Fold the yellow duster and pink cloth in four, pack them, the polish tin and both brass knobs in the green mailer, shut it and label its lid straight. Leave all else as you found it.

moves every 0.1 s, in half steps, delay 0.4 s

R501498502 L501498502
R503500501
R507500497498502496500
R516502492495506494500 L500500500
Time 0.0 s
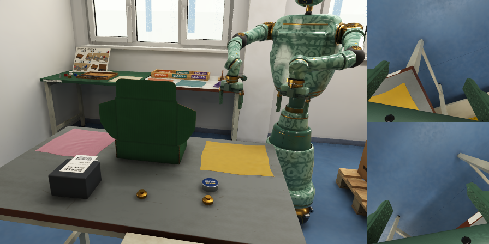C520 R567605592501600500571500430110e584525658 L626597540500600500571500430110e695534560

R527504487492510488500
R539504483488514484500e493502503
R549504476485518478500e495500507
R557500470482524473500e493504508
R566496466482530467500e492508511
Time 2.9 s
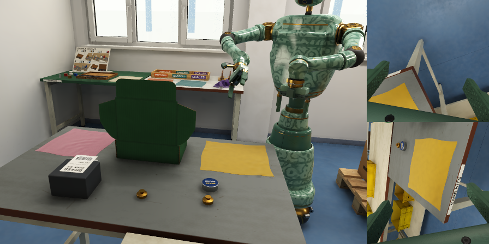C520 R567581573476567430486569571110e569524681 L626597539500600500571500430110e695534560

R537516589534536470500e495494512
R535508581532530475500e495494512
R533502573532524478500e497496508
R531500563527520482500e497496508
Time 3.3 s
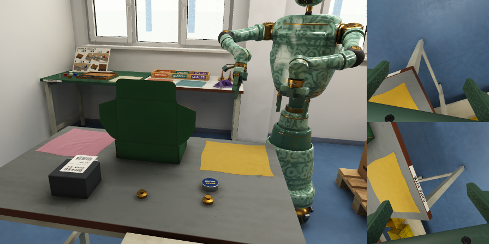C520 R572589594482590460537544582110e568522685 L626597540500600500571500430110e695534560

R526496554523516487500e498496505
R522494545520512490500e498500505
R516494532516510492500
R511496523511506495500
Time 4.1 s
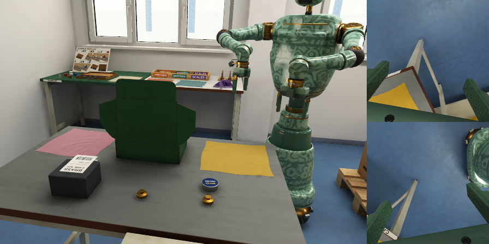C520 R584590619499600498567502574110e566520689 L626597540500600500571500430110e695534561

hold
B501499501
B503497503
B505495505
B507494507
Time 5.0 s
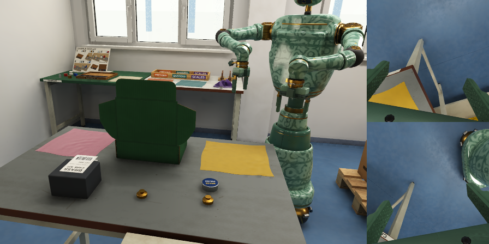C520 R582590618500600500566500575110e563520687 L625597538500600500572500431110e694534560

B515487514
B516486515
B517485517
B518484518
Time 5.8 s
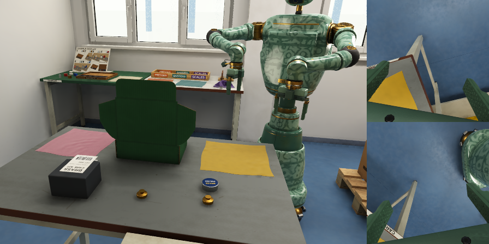C520 R572590608500600500560500580110e547520675 L621597532500600500578500437110e687534559

B523479522
B524478523
B525478524
B526478525
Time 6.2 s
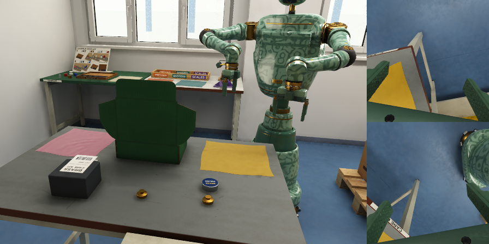C520 R564590599500600500555500584110e535520664 L618597526500600500582500442110e683534558

B526478525
B526477525
B526477525
B526477525
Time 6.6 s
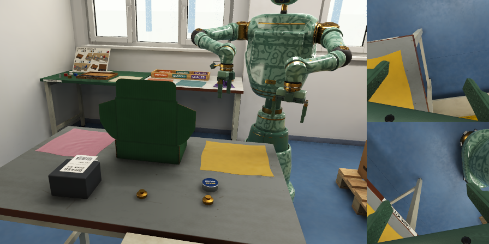C520 R556590589500600500549500587110e522520651 L615597520500600500586500448110e677534556

B526477525
B526477525
B526477525
B526478524
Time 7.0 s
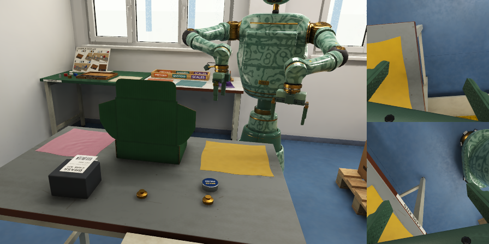C520 R548590577500600500542500591110e509520637 L612597513500600500589500455110e671534553

B525478524
B524478523
B524479523
L501498502 B523480522
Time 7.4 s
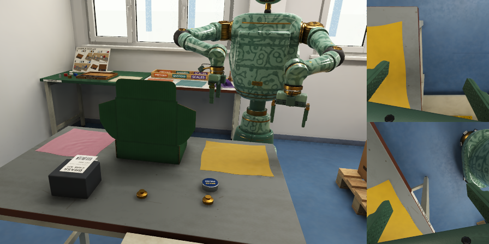C520 R541590565500600500535500594110e498520621 L610597505500600500592500462110e666534550

B522481521
B521482520
B520483519
B518483518
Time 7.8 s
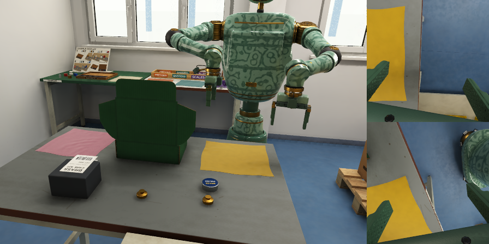C520 R535590552500600500527500596110e489520607 L608597498500600500595500469110e661534547

B517484517
B516486515
B515487514
B513488513
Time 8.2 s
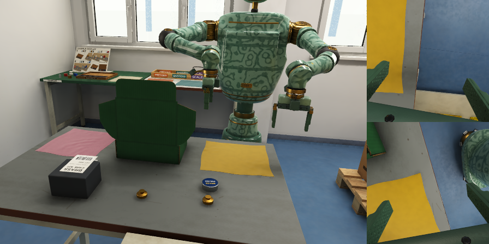C520 R532590543500600500523500597110e482520594 L608597493500600500596500474110e657534545

B511490511
B510491509
B509492508
B507494507
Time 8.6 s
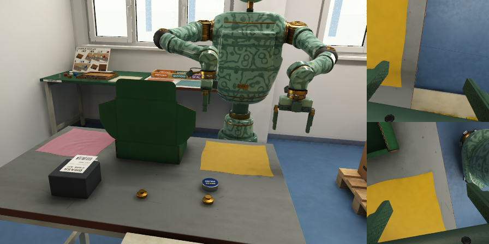C520 R529590535500600500518500598110e477520584 L607597488500600500598500478110e655534543

B505496505
B503497503
hold
hold
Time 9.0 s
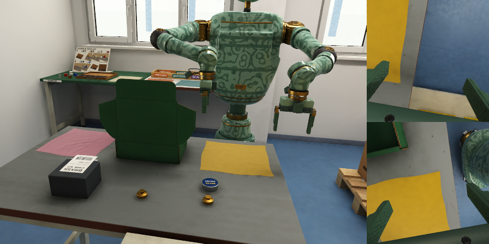C520 R527590530500600500516500599110e474520578 L607597485500600500598500481110e653534541

hold
R502498499500500500494 L501498502500500500494
R500492487 L498498501500506500500
R501484470500500500469 L495496503500512500475
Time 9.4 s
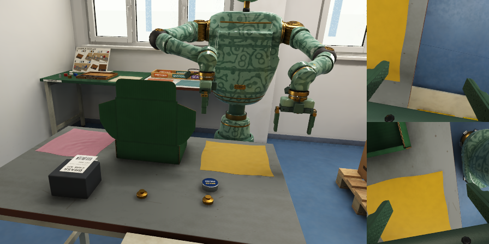C520 R527590530500600500515500599110e474520577 L607597485500600500598500481110e653534541

R504472445 L490492507500522500500
R506462421500500500460 L486490509500530500481
R506458412500502500460 L485488510500536500500
R505462420498502501474 L483488511500538500500
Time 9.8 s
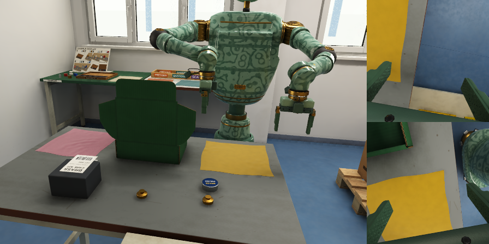C520 R527588526500600500515500599110e475520575 L606597485500600500597500477079e652534541

R502474445 L484488508500538500500
R501484470 L482488509500538500500
R501492488 L483486511500538500500
L483486511500536500500
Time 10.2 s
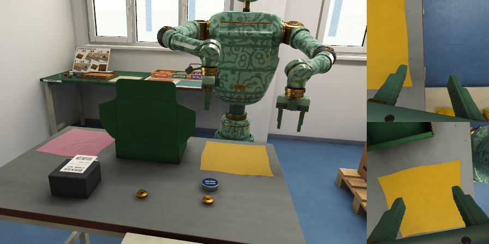C520 R529580508500600500516499599060e487517568 L603594488500600500587500450060e652534541

L485488510500536500500
L485488510500538500500
L483488511500538500500
L483488511500538500500
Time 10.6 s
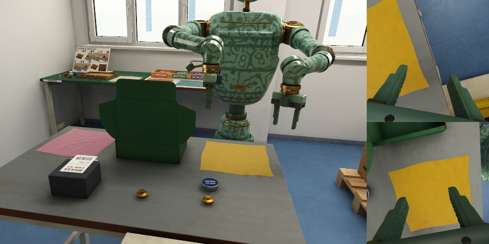C520 R529579505500600500516500599060e490516566 L599591489500600500569500428060e650533540

L482488509500538500500
L482488509500536500500
L485488510500536500500
L485488510501538502500
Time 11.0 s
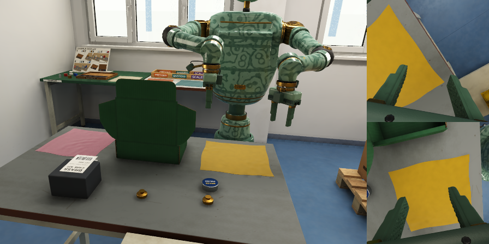C520 R529579505500600500516500599060e490516566 L596589491500600500549500413060e649533540

L483488511501538502500
L483488511500538500500
L485486510499536498500
L484488508500534500500
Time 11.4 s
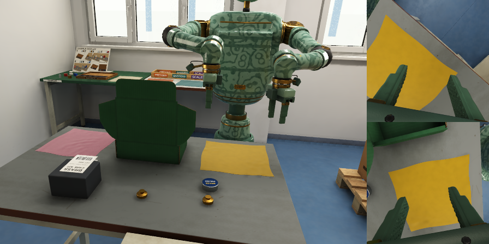C520 R529579505500600500516500599060e490516566 L592587493500600500522500402060e647533540

L486490507500530500500
L490492507500522500500
L495494504500512500500
hold
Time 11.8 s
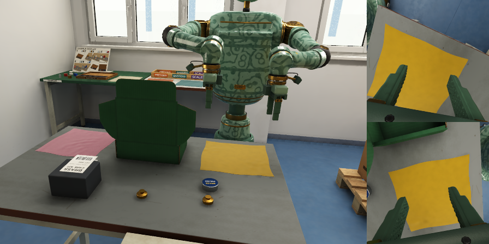C520 R529579505500600500516500599060e490516566 L589585495500600500495500400060e645533540

hold
R500500500 L501500502
R500508500e501514497 L501508502e502506499
R500522500e498534496 L500524500e504522494
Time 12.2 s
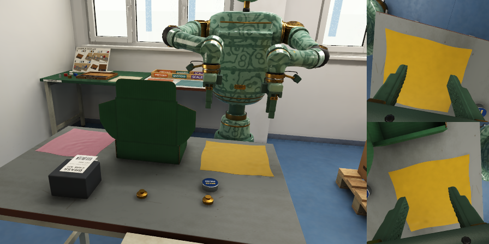C520 R529579505500600500516500599060e490516566 L587584495500600500484500401060e644532540

R500538500503500501500e493552495 L500538500e505538491
R498550501e492562493 L500548500e506548490
R500556500e491564495 L500556500e505550491
R501550502e491556495 L501550502e505546491
R501538502e490546494 L501538502e506538490
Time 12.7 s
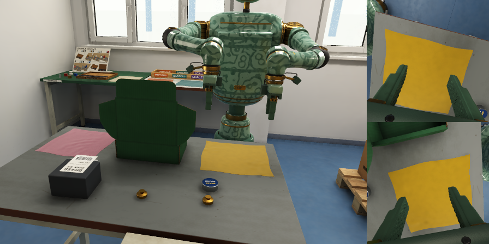C520 R529584505500600500516500599060e489523565 L587589496500600500484500401060e645537539

R500534500e490542494 L500534500e507536488
R500538500e488546493 L500540500e507540488
R500542500e488548493 L500540500e507542488
R501540502e488546493 L501540502e507540488
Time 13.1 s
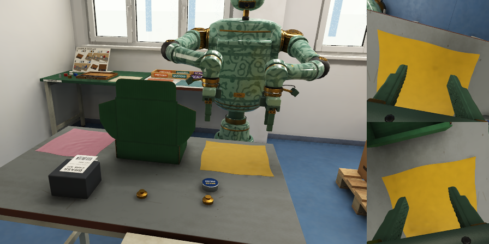C520 R529594505500600501516499599060e488535564 L587599495500600500484500401060e646547537

R501536502e488542493 L501536502e509536487
R501532502e487540491 L501532502e510532484
R501522502e485534492 L499522503e510526484
Le508510489
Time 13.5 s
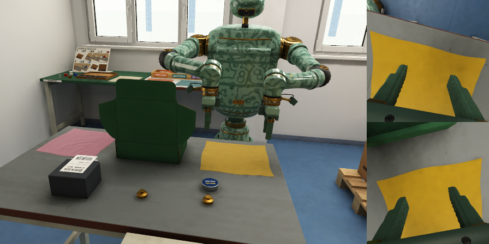C520 R529603505500600501516499599060e485545562 L587607495500600500484500401060e648556534

R501498502498500501500
hold
hold
L500502500
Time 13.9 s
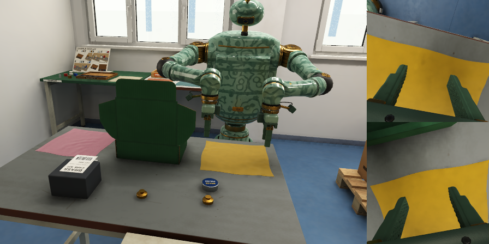C520 R529609505500600501516499599060e483552561 L587614495500600500484500401060e650561531

hold
R501508502 L501508502
R499520503 L503520501
R498544501 L504542498
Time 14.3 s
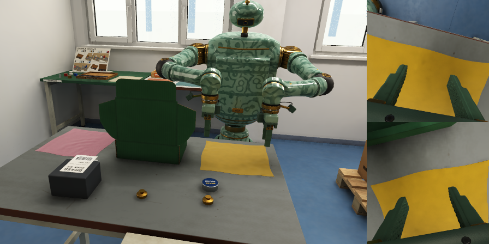C520 R529608505499600500516500599060e483552561 L587613495500600500484500401060e650561531

R498564501499500498500 L503560496
R501574502 L503564496
R501572502 L504554498
R501560502 L502540499
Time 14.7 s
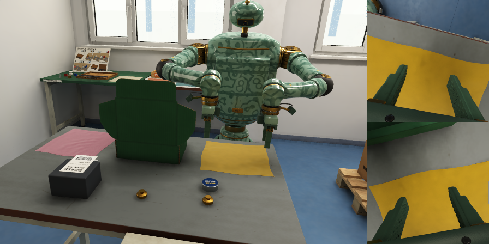C520 R528613505499600500516500599060e483555561 L588618495500600500484500401060e650563532

R499544503 L500528500
R498530501500500500500 L499516503
R500520500 L502510504
hold
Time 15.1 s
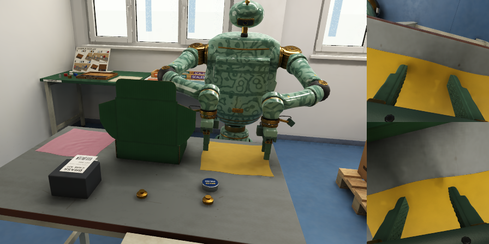C520 R529627505500600500516500599060e485563562 L588629495500600500484500401060e648570534

R500512500500500500490 L501510502503500501490
hold
R503512501500500500490 L499510503500500500490
L498510501502500499490
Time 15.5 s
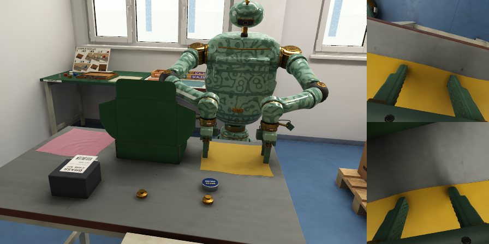C520 R528632505500600500516500599060e486565563 L588631495500600500484500401060e648570534

R503512501500500500490 L498510501502500499490
R504512500 L498510501500500500490
R504512500500500500490 L496510502500500500490
L496510502503500501490
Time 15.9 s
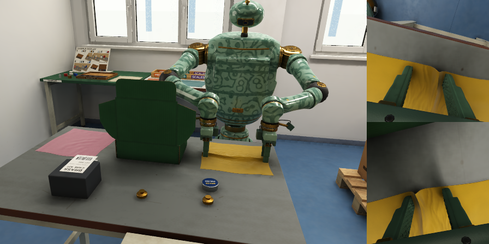C520 R529632505500600500516500599042e486565563 L588631495500600500484500401041e648571534

R504512498502500499490 L498510501503500501490
L498510501500500500490
R504512500500500500493 L498510501500500500492
R503512501500500500494 L496510502502500499494
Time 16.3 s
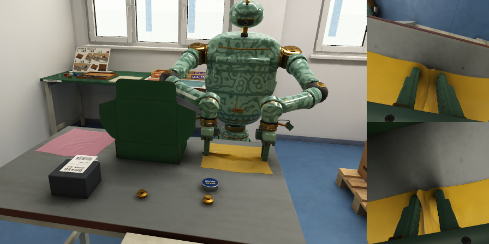C520 R529632505500600500516500599023e486565562 L587631495500600500484500401021e647571534

R504512503500500500495
R505512502 L496510502
L496510502501500502500
R503512501
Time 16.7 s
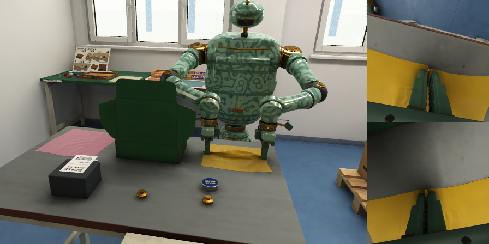C520 R530632505500600500516500599003e487565562 L587631495500600500484500401003e647570534

hold
hold
R502498499497500499500 L497496499498500501500
R502480495496500500500 L497478495494500501500
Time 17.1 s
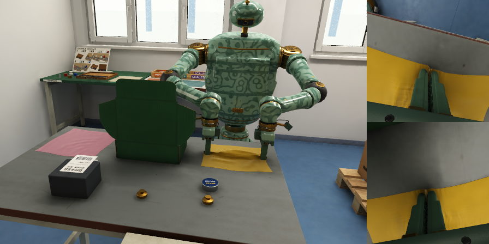C520 R530632505500600500516500599002e487565562 L586631495500600500484500401003e647571534

R499446489489500501500 L498444487487500502500
R497416486483500502500 L499416485484500503500
R495404480479500503500 L497404479480500505500
R495402471478500504500 L496404473478500504500
R495404462476500505500 L493406463477500502500
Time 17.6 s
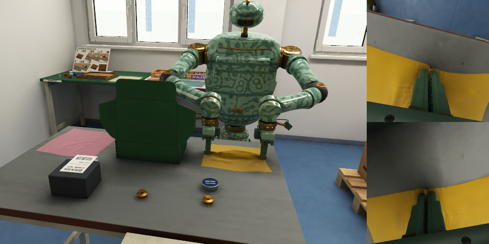C520 R530629504500600497516503599002e485563562 L586628494500600496484496401003e649568533

R493406459475500503500 L493408459477500502500
R495422467477500502500 L494422465478500504500
R497442479479500503500 L497444479478500504500
R502480508482502504500 L502484508481500502500
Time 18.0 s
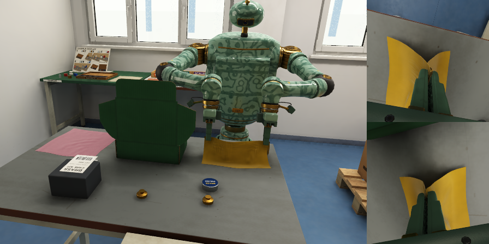C520 R529608498497598481515519597002e481553562 L585607489496598481484480403003e652558531

R506518535486500503500 L507518537486500503500
R508538554489500501500 L509538556490500503500
R510544562491500500500 L509544565492500502500
R510548566492500502500 L510546566492500502500
